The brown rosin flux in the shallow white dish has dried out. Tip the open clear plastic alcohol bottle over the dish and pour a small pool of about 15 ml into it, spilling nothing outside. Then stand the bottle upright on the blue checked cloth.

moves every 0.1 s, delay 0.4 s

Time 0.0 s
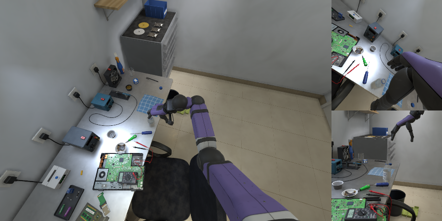C559 R489679342501600500404501529093t515490622i521603619m504605623r487605619l472601598e544632275

hold
B500498502
B500492507
B500484515
B500476523
B500468529
B499460535
B498453542
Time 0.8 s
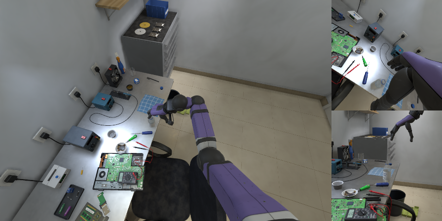C559 R489680342501600500404501529093t515490622i521603619m504605623r487605619l472601598e544632274

B497448547
B494443551
B490438555
B488435558
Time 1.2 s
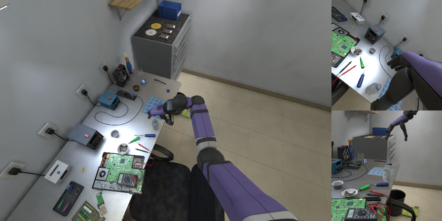C559 R489679342501600500404501529093t515490622i521603619m504605623r487605619l472601598e544632272

B485433560
B481433561
B478433561
B475436560
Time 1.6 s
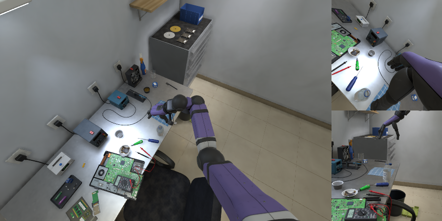C559 R490679342501600500404501529093t515490622i521603619m504605623r487605619l472601598e543632272

B473439558
B472443556
B472449552
B473455547
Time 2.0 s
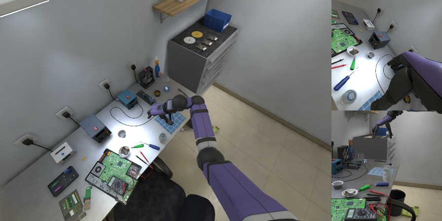C559 R489679342501600500404501529093t515490622i521603619m504605623r487605619l472601598e542632272

B474461542
B476467537
B480474531
B484480524
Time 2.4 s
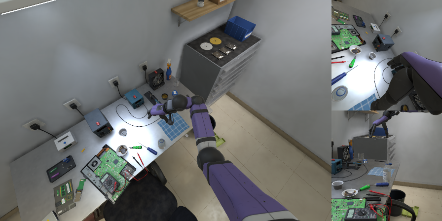C559 R490679342501600500404501529093t515490622i521603619m504605623r487605619l472601598e542632273

B489486516
B494493509
hold
hold
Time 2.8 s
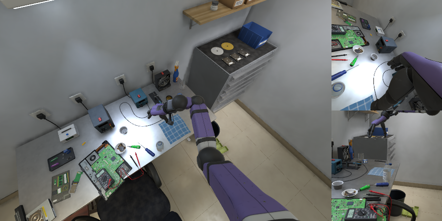C559 R490679342501600500404501529093t515490622i521603619m504605623r487605619l472601598e543632274

hold
hold
hold
R502501498497503504500
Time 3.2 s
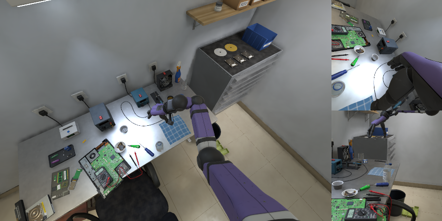C559 R489679342501600499404501529093t515490622i521603619m504605623r487605619l472601598e544632275

R504502496494507508500
R507503493492510511500
R507503492490512514500
R509503490488514515500
R509503490488515516500
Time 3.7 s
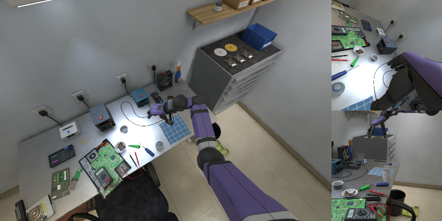C559 R489679342498600498405499530093t515490622i521603619m504605623r487605619l472602598e544632274

R509504489489515516500
R509504489489515516500
R509504490489515516500
R509505489489515516500
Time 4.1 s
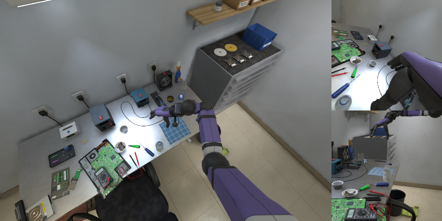C559 R492680338478596485413487548093t515490622i521603619m504605623r487605619l472602598e549635270

R509505488490515516500
R508505488490516516500
R508505488490516516500
R508505487491516517500
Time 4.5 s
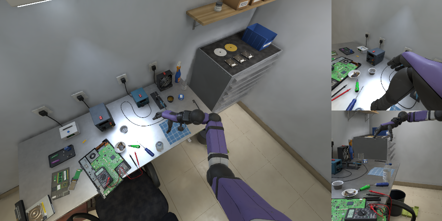C559 R495682333451584478431478569093t515490622i521603619m504605623r487605619l472602598e554641260

R509506487492516517500
R508506486492516516500
R508505486492516516500
R508506485492516517500
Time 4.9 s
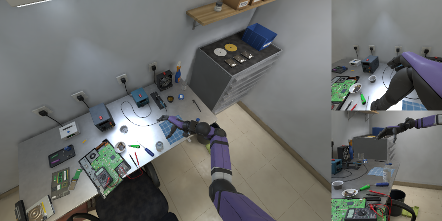C559 R497683328428566481456476586093t515490622i521603619m504605623r487605619l472602598e554646246

R508506485494517517500
R507506485494517517500
R506506484495517517500
R507506484496517517500
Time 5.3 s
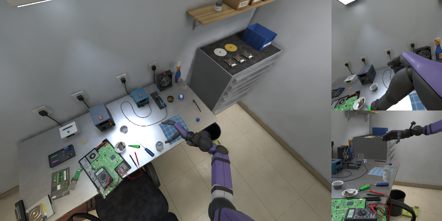C559 R500684322411544494484480597093t515490622i521603619m504605623r487605619l472602598e552649230

R506506483497517516500
R506505485497516515500
R505504488498512512500
R503503492500509509500
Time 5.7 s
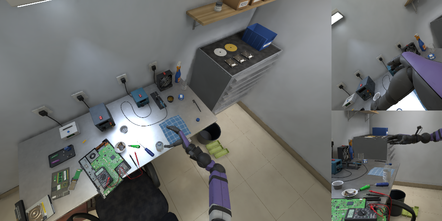C559 R503686317403521515513489599093t515490622i521603619m504605623r487605619l472602598e547649215

R501501496
hold
hold
hold
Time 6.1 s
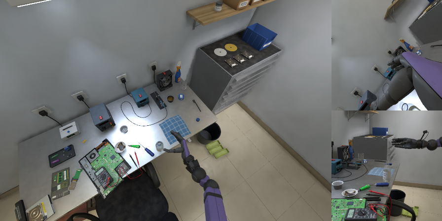C559 R506687311407501536536499593093t515490622i521603619m504605623r487605619l472602598e545647202

hold
R500503500e500503500
R500508500e500508500
R500514500e500514499
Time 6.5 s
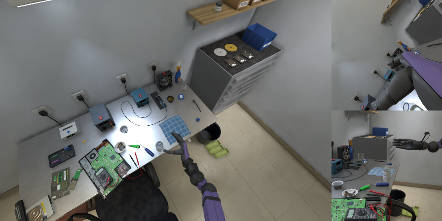C559 R507688310408497540540500592093t515490622i521603619m504605623r487605619l472602598e546647200

R500519501e500519500
R500524500e500522501
R500527500e500523503
R500525500e500522501
R500523500e500521500
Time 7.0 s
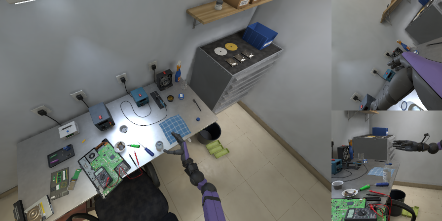C559 R507688310408497540540500592093t515490622i521603619m504605623r487605619l472602598e546647200

R500522500e500521500
R500521500e500521500
R500521500e500521499
R500521499e500521499
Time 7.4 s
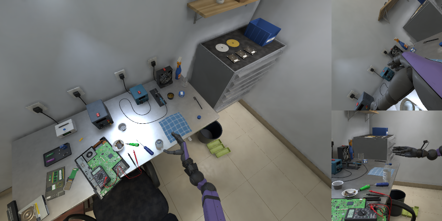C559 R507689310408497540540500592093t515490622i521603619m504605623r487605619l472602598e546647201

R500521500e500521499
R500521500e500521499
R500522500e500521500
R500520500e500520499
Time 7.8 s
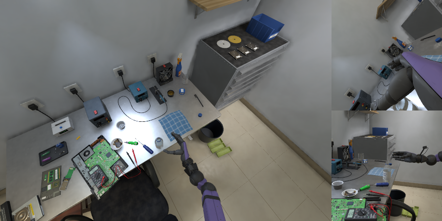C559 R507689310408497540540499592093t515490622i521603619m504605623r487605619l472602598e546647201

R500519500e500520499
R500520500e500520499
R500521500e500521499
R500518500e500521497
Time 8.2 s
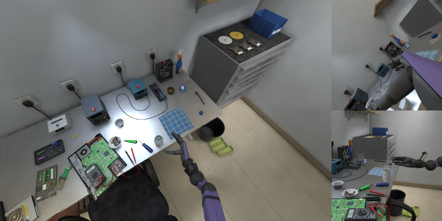C559 R507689310408497540540500592093t515490622i521603619m504605623r487605619l472602598e546647201

R500514500e500519495
R500508500e500511496
hold
hold
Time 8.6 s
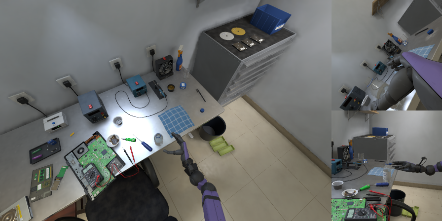C559 R507689310408497540540500592093t515490622i521603619m504605623r487605619l472602598e546647201

hold
hold
R495501504t500502500i500498501m500497500r500498500l500498501
R489502508t500505500i500496501m500495500r500495500l500497502
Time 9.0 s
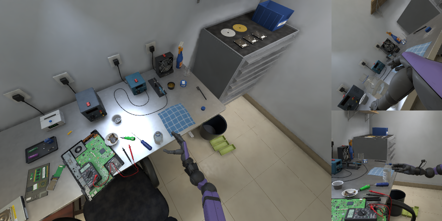C559 R507687310408497540540500592093t515490622i521603619m504605623r487605619l472602598e546647200

R482503513500500501500i500496501m500495500
R477504515t500504500i500497501m500495500r500496500
R473503517t500504500i500499500m500495500r500496500l500497501
R471503517t500505500m500495500r500495500l500497502
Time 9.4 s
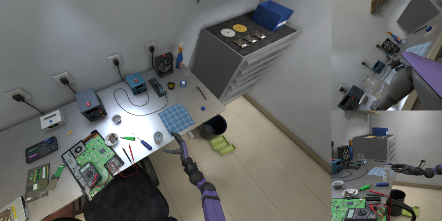C559 R505688311408497540540500592093t515491622i521602619m504604623r487604620l472600599e547647200

R474502515i500497501m500495500r500496500l500498501
R479500512t500505500i500496501m500495500r500496500l500501500
R486500508t500504500i500496501m500495500r500496500l500498501
R491500505t500504500i500496501m500495500r500496500l501497502
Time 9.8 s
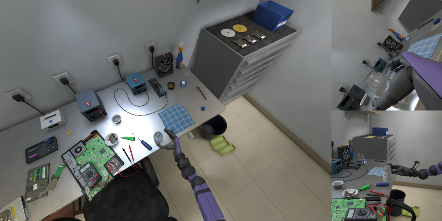C559 R495689318408497540540500592086t515497622i521599620m504597623r488598620l472597601e552648207

R496501503t500504500m500495500r500496500
Ri500497501m500495500r500496500l500496502
Rt500503500i500496501m500495500r500496500l500496502
Rt500503500i500495501m500495500r500496500l500496502
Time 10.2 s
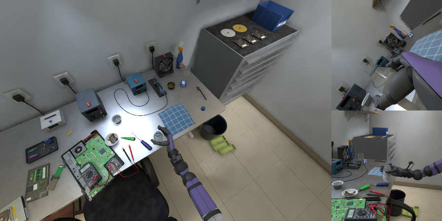C559 R487689323408497540540500592076t515502622i521595622m504591623r488593620l472595602e552649214

Rt500503500i500495501m500495500r500496500l500496501
Rt500503500i500495500m500495500r500496500l500496501
Rt500497500i500496500m500495500r500496500l500497501
Ri500497500m500495500r500495500l500501500
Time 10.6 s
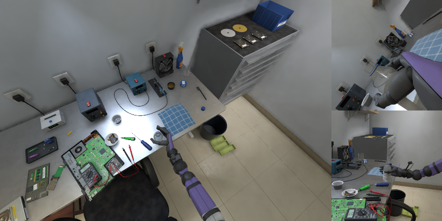C559 R486690323408497540540500592067t515506622i521591622m504585623r488588620l472590604e551649215

Ri500495500m500495500r500495500l500501500
Ri500495500m500495500r500495500l500497501
Rm500495500r500495500
Ri500496500m500495500r500495500l500496501
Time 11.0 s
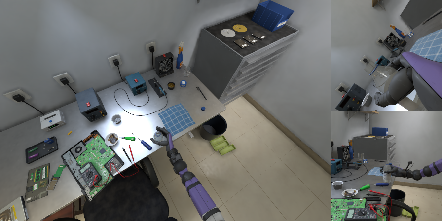C559 R486690323408497540540500592060t515507622i521585623m504579623r488583620l472586605e551649215

Ri500495500m500495500r500495500l500495501
Ri500495500m500495500r500495500
Ri500495500m500495500r500494500l500498500
Ri500495500m500495500r500494500l501498500
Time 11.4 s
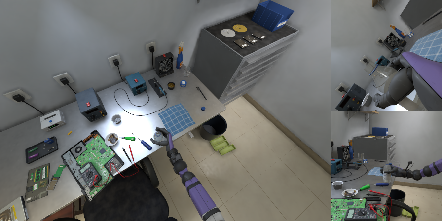C559 R486690323408497540540500592057t515505622i521580623m504573623r488577620l472584606e551649215

Ri500495500m500495500r500494500l501491501
Ri500495500m500495500r500494500l500487501
Ri500495500m500495500r500494500l500489501
Ri500495500m500495500r500494500l500492500
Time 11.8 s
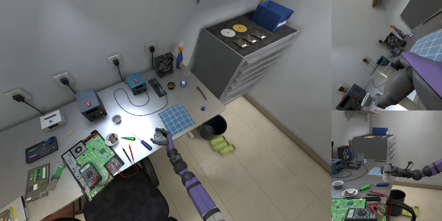C559 R486690323408497540540500592051t515505622i521574623m504567623r488570620l472580607e551649215

Ri500494500m500495500r500494500l500499500
Ri500494499m500495500r500494500
R500499500i500494499m500495500r500494500
R500497500i501500500m500495500r500494500
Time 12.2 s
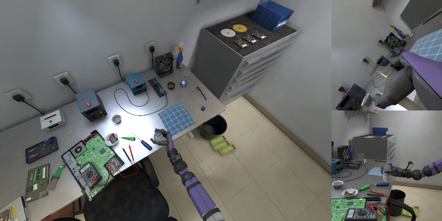C559 R486690323408497540540500592045t515504622i521567623m504560623r488563620l472568608e551649215

R500494500t500508500i500499500m500499499r500498499
R498486500t501515499i500495499m500499498
R496479500500498500500t501520498i499490497m500497497r500499499l500499500
R491476501501495500500t501514499i499487497r501495498
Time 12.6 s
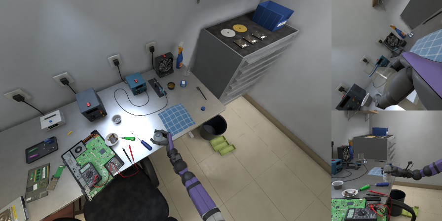C559 R486689323408497540540500592040t515504622i521562623m504554623r488556620l472567608e552649215

R486477502503494498500t500510499m500495498
R477482504505491495500t499509499i500489498l501500500
R471488505508488491500t498510498
R465493507511487488500
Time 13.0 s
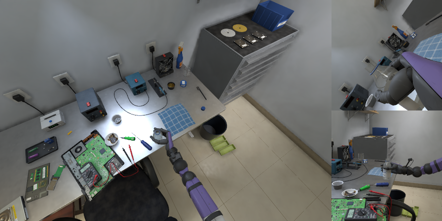C559 R485683323408497538538500592031t516514622i521565623m504555622r487557620l472567608e553649213

R460496508512486486500
R457498508511486484500
R456499508511486482500
R455501507511486481500
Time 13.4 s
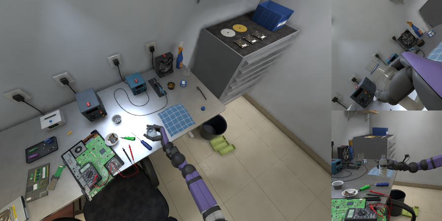C559 R474676324403503524524488596032t517513623i522566623m504554622r488556620l473567608e551649216

R455502507511487481500
R457503507510488480500
R458505506509489479500
R461507506509490479500
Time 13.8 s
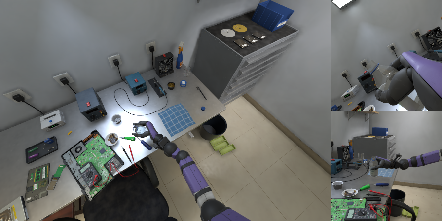C559 R455677327403524506498468595032t516513622i522566623m504554622r488556620l473567608e545649231

R464508506509492479500t497509498i499487497m501496498r500496498l500499500
R470509505509494480500
R475510504510496482500
R482512503511498485500
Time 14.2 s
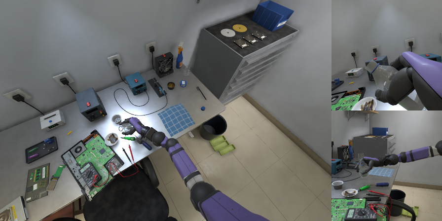C559 R437680329415552495470459586032t516513622i522566623m504554622r488556620l473567608e536645245

R486512502511499487500
R492512502510500489500
R495510502509500492500
R498508501506500494500
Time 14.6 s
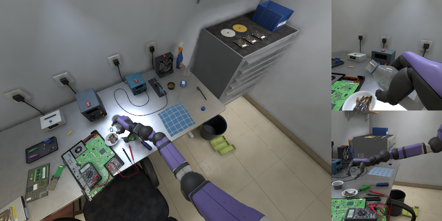C559 R425685331433574497451458577031t516514622i521565623m505555622r487557619l473567608e527640254

R499505501504501496500t500517497i499483496m500490498r501498499
R500502501
R501502500501500499500
Rt500518496i499481495m500489496r500498499
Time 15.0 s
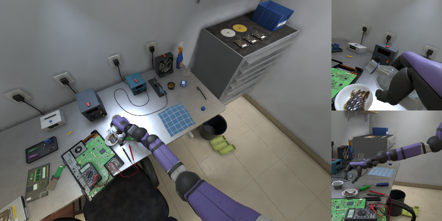C559 R422690332444583508444456570031t516514622i521564623m505555622r487557619l473567608e523639254

hold
hold
R500499500
hold
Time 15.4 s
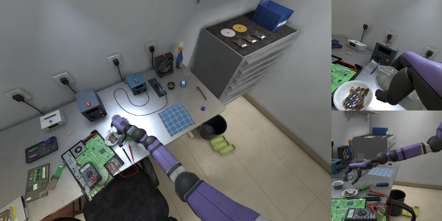C559 R422692333446584511444455569031t517514622i521565623m504554624r488557619l473567608e522639254

hold
hold
hold
hold
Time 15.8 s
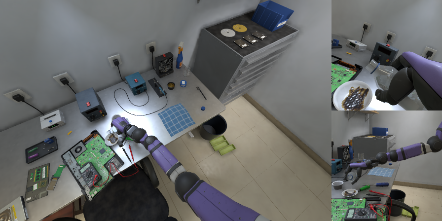C559 R422692333446584511444455569031t517514622i520565623m502554625r488557619l473566608e522639254

hold
hold
hold
R500502500503499497500
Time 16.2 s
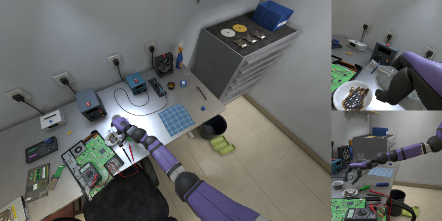C559 R422692333446584511444455569031t517514622i520565623m502554625r488557619l473566608e522639254

R500506500505498495500
R499509500507498494500
R498510500509498493500
R498509500508498493500
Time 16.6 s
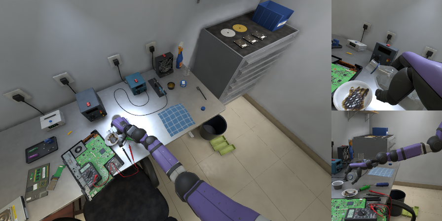C559 R422692333447584511443455569031t517514622i520565623m502554625r488557619l473566608e522639254

R499505500507498494500
R500502501505499495500
R500501500503500497500
hold
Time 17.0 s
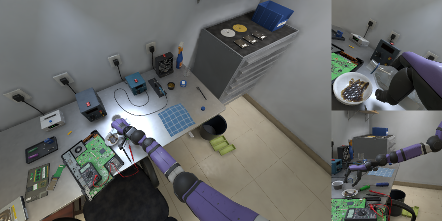C559 R422696333454587519437453562031t517514622i520565623m502554625r488557619l473566608e521638254

hold
hold
hold
hold
